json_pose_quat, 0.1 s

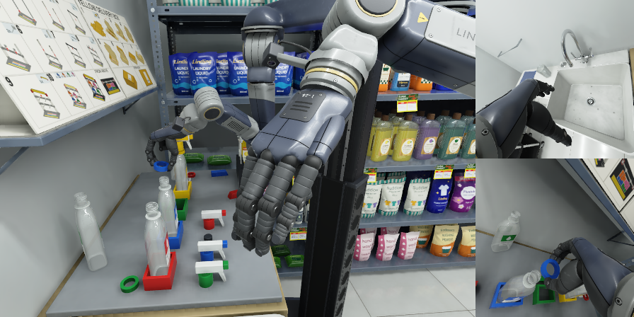R 405 -314 279, 10 -19 -98, 47 -86 22, 36, tips 15 18 125, 24 70 126, 6 69 126, -10 42 56, -22 42 51. L 518 197 399, 0 0 -100, -100 0 0, 96, tips 15 12 123, 21 -106 124, 4 -106 125, -13 -107 122, -28 -104 102. Base. Camera 730 351 563, -65 -67 -36, -72 70 -1
{"right": {"position": [0.405, -0.314, 0.279], "rotation": [0.107, 0.963, 0.247, 0.026], "gripper": 0.036, "thumb": [0.015, 0.018, 0.125], "index": [0.024, 0.070, 0.126], "middle": [0.006, 0.069, 0.126], "ring": [-0.010, 0.042, 0.056], "little": [-0.022, 0.042, 0.051]}, "left": {"position": [0.518, 0.197, 0.399], "rotation": [0.001, 0.707, -0.707, 0.000], "gripper": 0.096, "thumb": [0.015, 0.012, 0.123], "index": [0.021, -0.106, 0.124], "middle": [0.004, -0.106, 0.125], "ring": [-0.013, -0.107, 0.122], "little": [-0.028, -0.104, 0.102]}, "base": [0.000, 0.000, 0.000]}

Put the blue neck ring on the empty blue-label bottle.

{"right": {"position": [0.410, -0.289, 0.273], "rotation": [0.107, 0.961, 0.256, 0.026], "gripper": 0.021, "thumb": [0.016, 0.031, 0.123], "index": [0.023, 0.064, 0.125], "middle": [0.006, 0.063, 0.124], "ring": [-0.011, 0.043, 0.056], "little": [-0.021, 0.041, 0.052]}}
